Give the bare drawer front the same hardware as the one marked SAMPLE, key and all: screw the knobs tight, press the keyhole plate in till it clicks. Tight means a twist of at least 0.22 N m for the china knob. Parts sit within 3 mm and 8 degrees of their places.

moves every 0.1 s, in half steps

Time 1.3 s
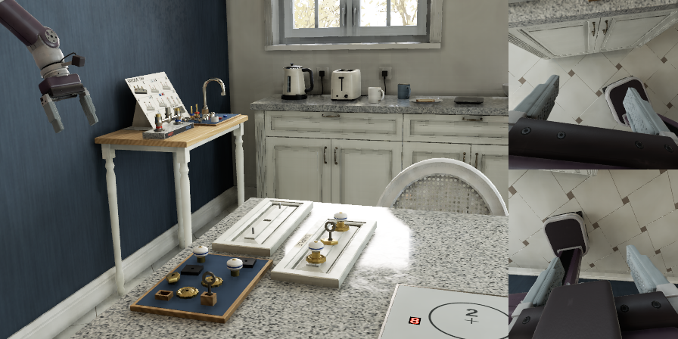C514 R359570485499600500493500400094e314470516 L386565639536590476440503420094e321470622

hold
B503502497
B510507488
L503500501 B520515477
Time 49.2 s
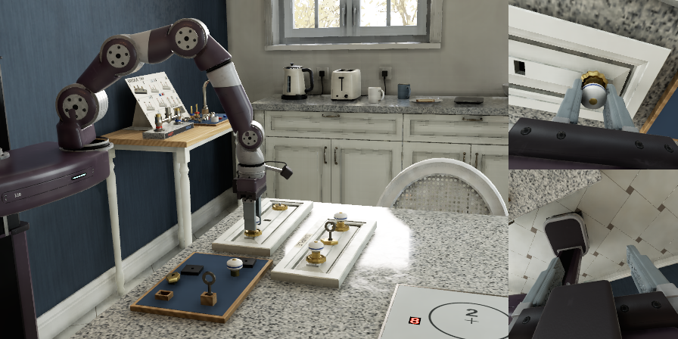C514 R380570489499600500451500413094e353471535 L495630624500600500473500404033e461511626

L498498501500546500500
L498498501500596500494
L498498501500618500500
Re500502500 L498498501498618501500e507496501
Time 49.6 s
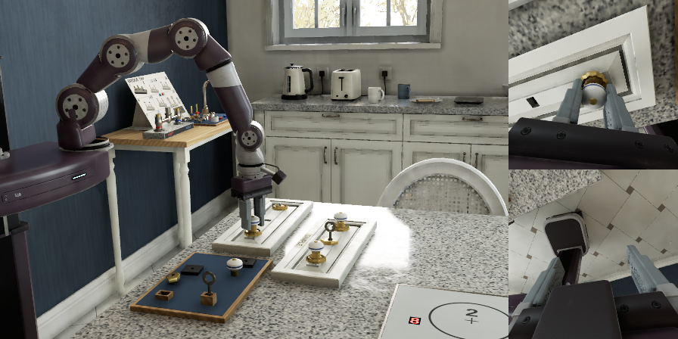C514 R380570489499600500451500413094e353471536 L495630624500600500418500443032e461511626

L498498501498618501500
L498498501498618501500
L498498501499620503500
L498498501501620502500
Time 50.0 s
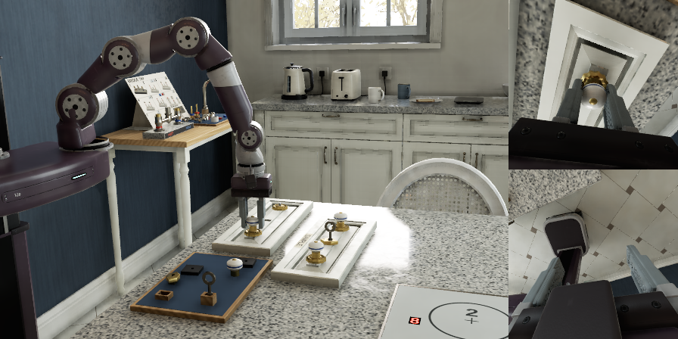C514 R380570489499600500451500413094e353471536 L495630624500600500404500528032e461511626

L498498501501620502500
L497498499501620502500
L497498499501620502500
L498498501501620502500
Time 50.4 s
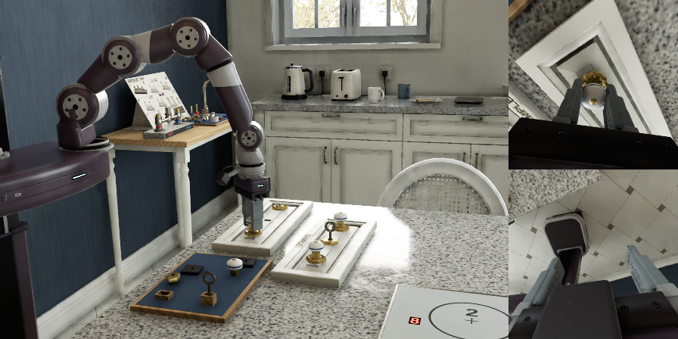C514 R380570489499600500451500413094e353471536 L495630624501600500462500593032e461511626

L498498501501618502500
L496498502501618502500
L498498501501620502500
L498498501500620500500
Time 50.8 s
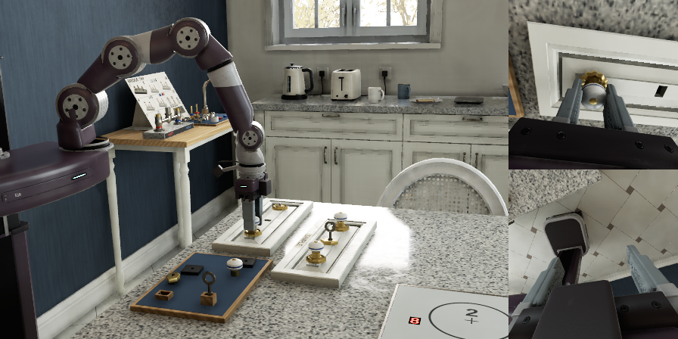C514 R380570489499600500451500413094e353471536 L495630624500600500549500587032e461511626

L498498501500620500500
L498498501500618500500
L498498501500618500500
L498498501500620500500
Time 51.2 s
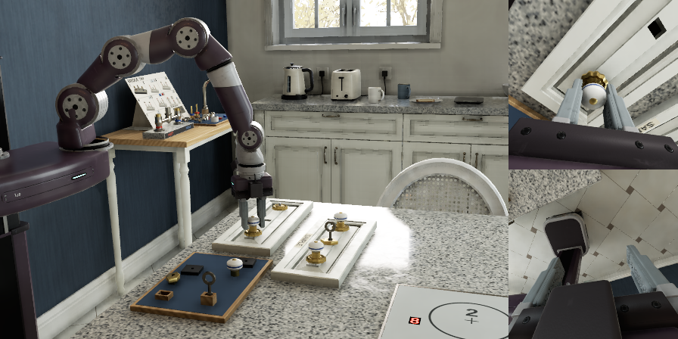C514 R380570489499600500451500413094e353471536 L495630624500600500596500528032e461511626

L498498501500620500500
L498498501501620502500
L498498501501618502500
L498498501499618503500
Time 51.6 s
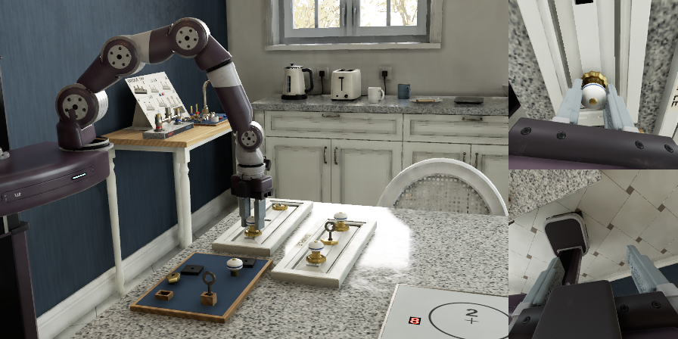C514 R380570489499600500451500413094e353471536 L495630624500600500575500434032e461511626

L498498501499620503500
L498498501500612500500
L498498501500570500500
hold
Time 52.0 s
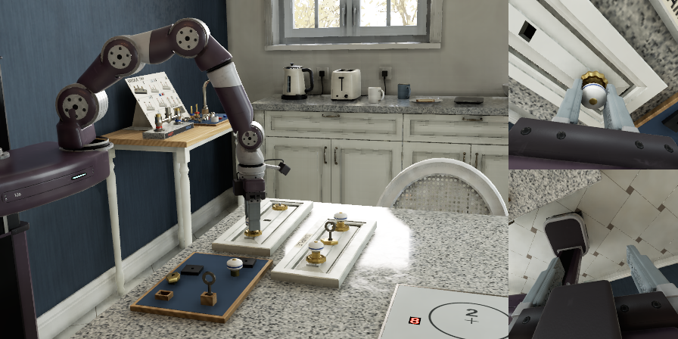C514 R380570489499600500451500413094e353471536 L495630624499600500520500402032e461511626

L498498501500504500500
hold
hold
L498498501500450500514
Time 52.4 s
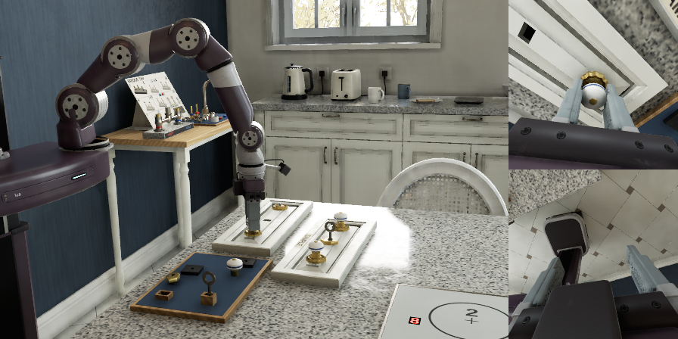C514 R380570489499600500451500413094e353471536 L495630624499600500523500403032e461511626

L498498501502400499509
L498498501502380499500
L498498501501380497500
L498498501499382498500
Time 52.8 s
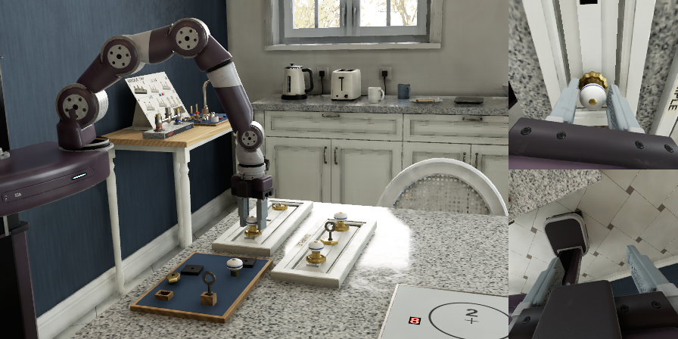C514 R380570489499600500451500413094e353471536 L495630624500600500590500456041e461511626

L496498500500382500500
L497498499500380500500
L497498499500380500500
L498498501500380500500
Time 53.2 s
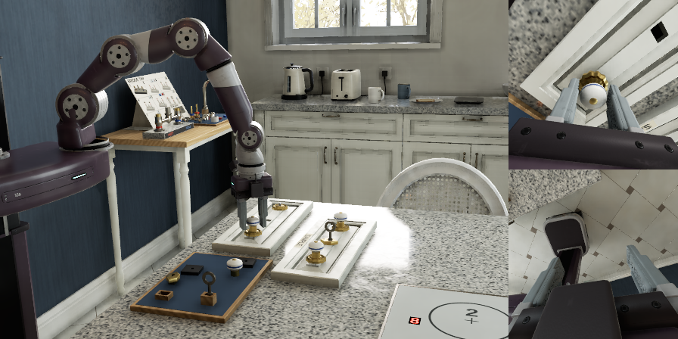C514 R380570489499600500451500413094e353471536 L495630624500600500590500543041e461511626

L498498501500380500500
L498498501502382499500
L498498501502382499500
L498498501500380500500
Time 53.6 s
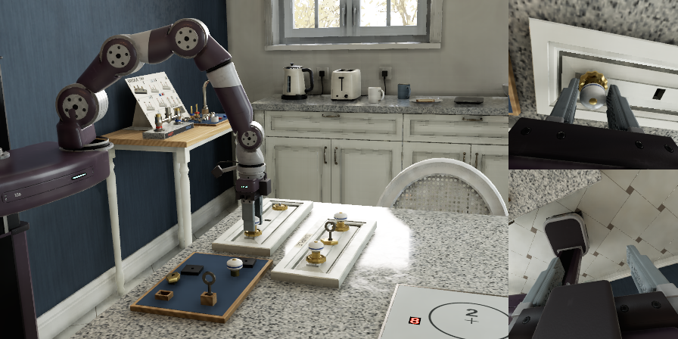C514 R380570489499600500451500413094e353471536 L495630624500600501523500597041e461511626

L497498499500380500500
L497498499500382500500
Re500502500 L498498501499382498500e505496502
L498498501501380497500
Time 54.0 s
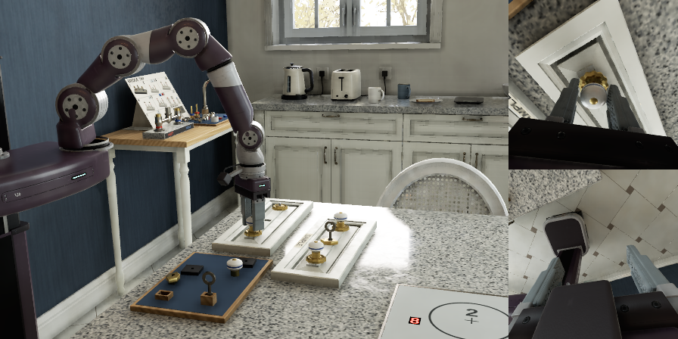C514 R380570489499600500451500413094e353471536 L495630624500600500448500585041e461511626

L496498502502380499500
L498498501500382500500
L497498499499380498500
L497498499501380497500
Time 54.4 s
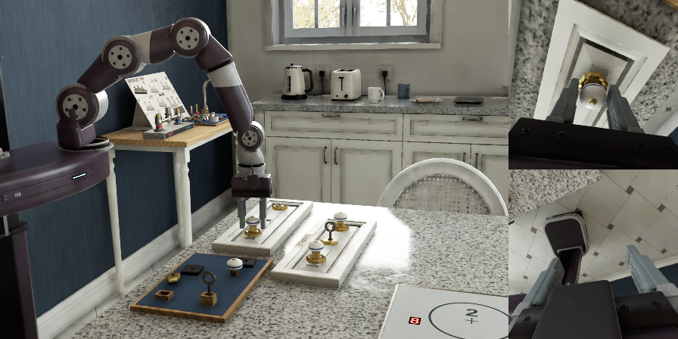C514 R380570489499600500451500413094e353471536 L495630624500600500400500500041e461511626

L498498501502382499500
L498498501500382500500
L498498501499380498500
L498498501501380497500
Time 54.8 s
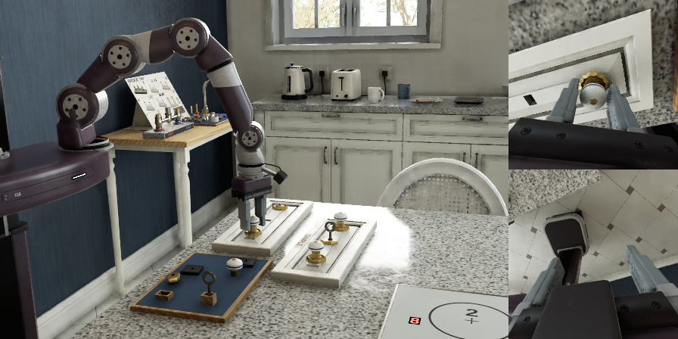C514 R380570489499600500451500413094e353471536 L495630624500600500437500422041e461511626

L498498501502388499486
L497498499500432500500
L500498500500484500500
L500498500500546500500
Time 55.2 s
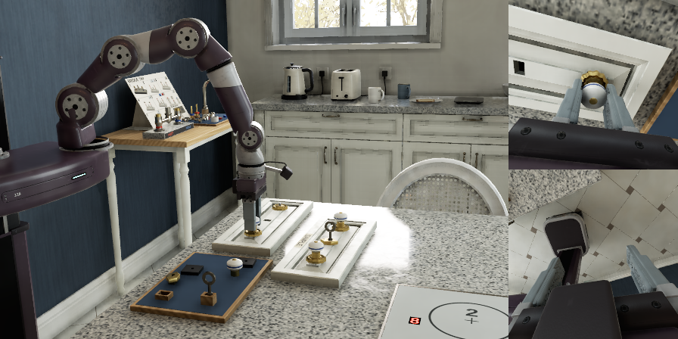C514 R380570489499600500451500413094e353471536 L494630624499600500468500405033e461511626

L500498500500596500494
L500498500500618500500
L500498500498620501500
L499498498498620501500
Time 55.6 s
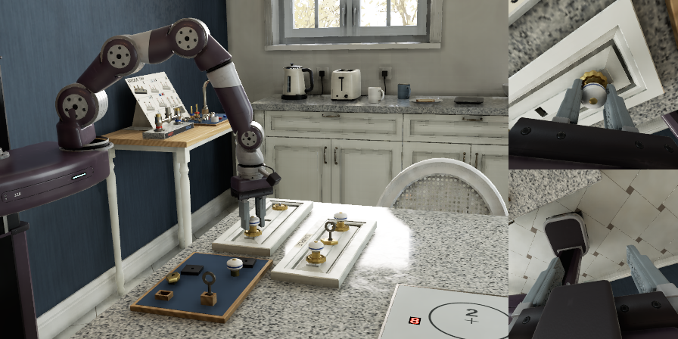C514 R380570489499600500451500413094e353471536 L495630624500600501408500462033e461511626

L499498498498620501500
L497498499498620501500
L497498499499620503500
L497498499499620503500
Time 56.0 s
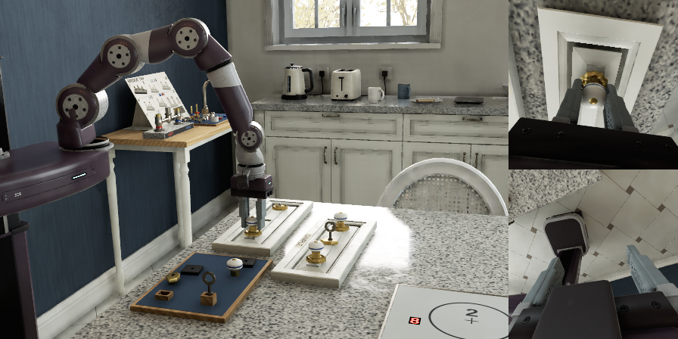C514 R380570489499600500451500413094e353471536 L495630624500600500413500549033e461511626

L497498499499620503500
L497498499501620502500
L496496500500620500500
L496496500500620500500
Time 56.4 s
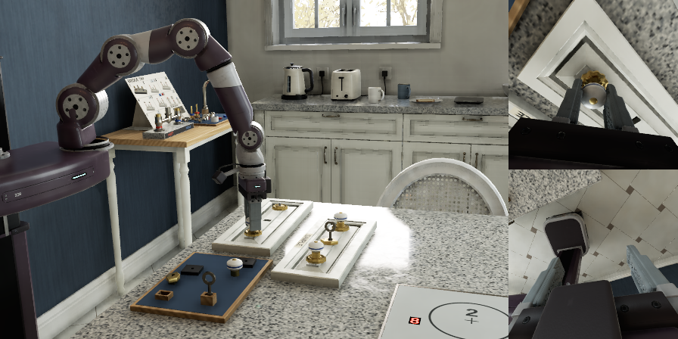C514 R380570489499600500451500413094e353471536 L495630624500600500484500599033e461511626

L496498500501618502500
L497498499501618502500
L498498501500620500500
L498496501500620500500
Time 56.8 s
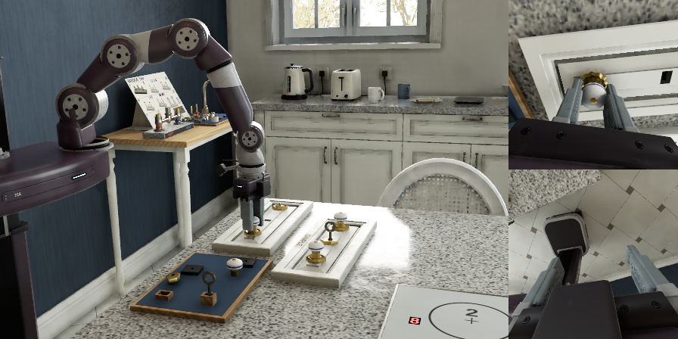C514 R380570489499600500451500413094e353471536 L495630624500600500558500581033e461511626

L498496501500618500500
L498496501500618500500
L498496501498620501500
L498496501498620501500
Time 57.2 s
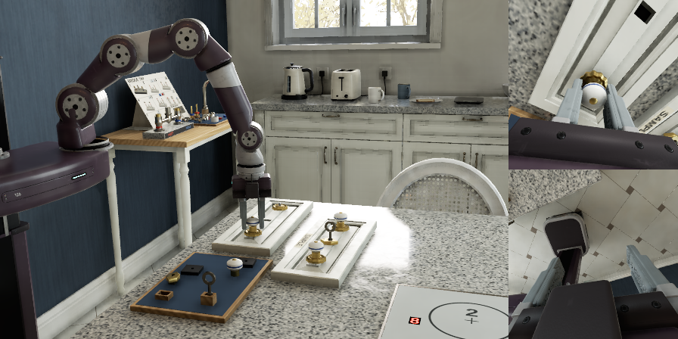C514 R380570489499600500451500413094e353471536 L495630624500600500600500494033e461511626

L499496503501618502500
L499496503501618502500
L499498503500620500500
Re500502500 L499498503500620500500e506496499
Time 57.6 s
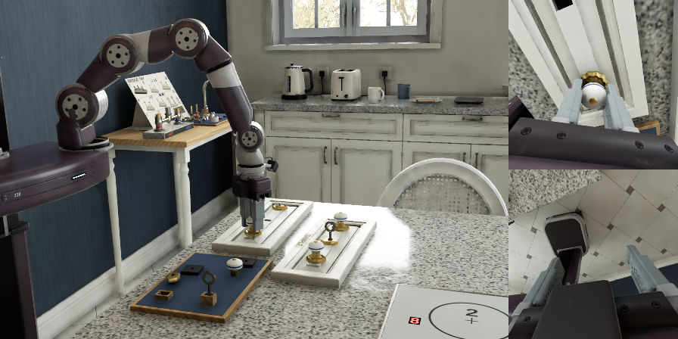C514 R380570488499600500451500413094e353471536 L494630624500600500558500418033e461511626

L501498502500610500500
L501498502500570500500
hold
hold
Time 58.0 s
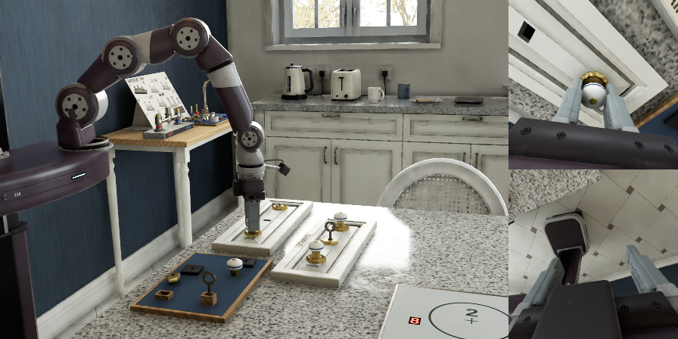C514 R380570489499600500451500413094e353471536 L494630624499600500519500402033e462511626

hold
L500496500499454498514
L500496500501408497509
L498498501502390499500
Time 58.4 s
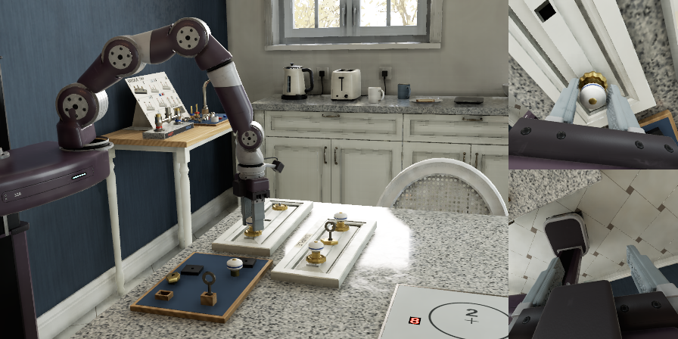C514 R380570489499600500451500413094e353471536 L495630624500600500559500419042e461511626

L498500501500390500500
L496498502500390500500
L496498502500390500500
L497498499500390500500
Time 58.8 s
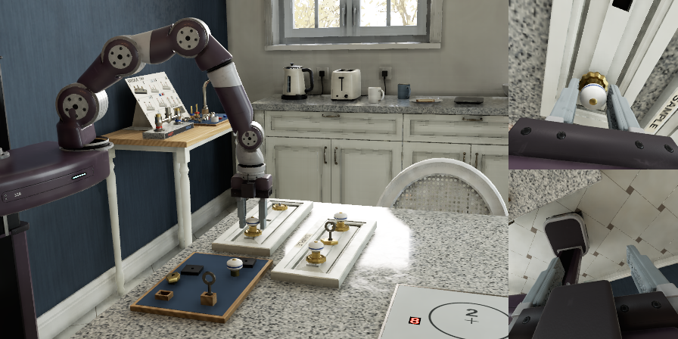C514 R380570489499600500451500413094e352471536 L495630624500600500599500489042e461511626

L499498498502392499500
L498498501502392499500
L498498501500390500500
L498498501499390498500
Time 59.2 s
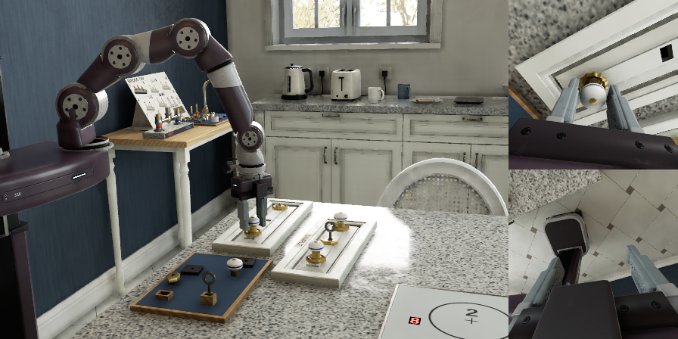C514 R380570489499600500451500413094e353471536 L495630624500600500576500565042e461511626

L498498501502390499500
L498498501500390500500
L497498499500390500500
L498498501500392500500
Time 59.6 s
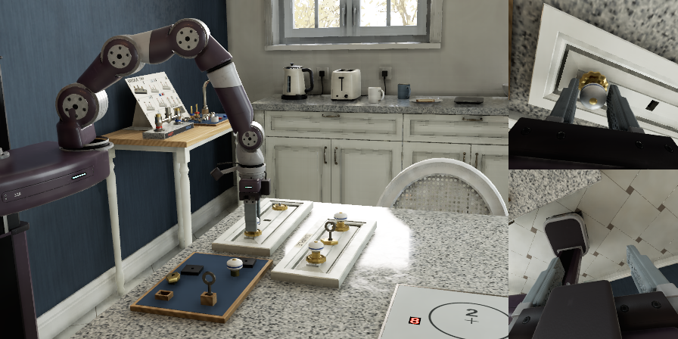C514 R380570489499600500451500413094e353471536 L495630624499600500504500600042e461511626

L498498501502392499500
L497498499501390497500
L497498499499390498500
L498498501500390500500
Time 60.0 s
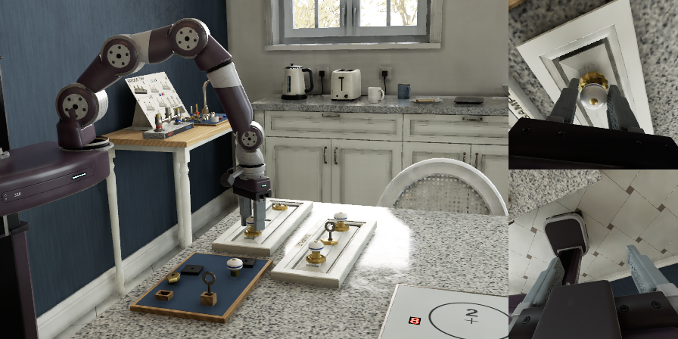C514 R380570489499600500451500413094e352471536 L495630624500600500429500570042e461511626

L498498501500390500500
L498498501499392498500
L498498501501398497484
L498498501502436499500
